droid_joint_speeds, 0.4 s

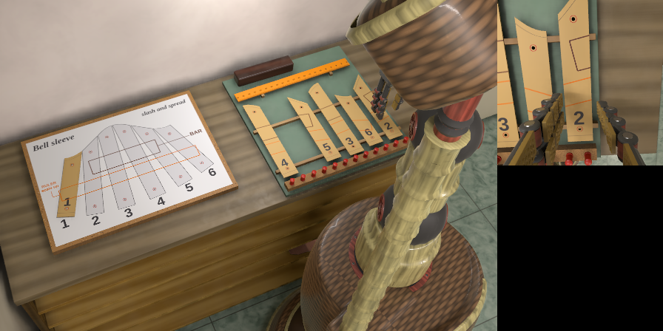R joints 49 6 34 106 1 34 -33, 340 -356 73, 1 0 -100, -30 -95 0, 45. Torso joints 30. Base. Camera -182 636 1291, 42 -39 -82, -66 -75 3

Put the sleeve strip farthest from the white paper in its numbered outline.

[-0.01, 0.04, 0.02, -0.01, 0.00, -0.04, 0.00, 0.66, 0.000, 0.000, 0.000, 0.000]
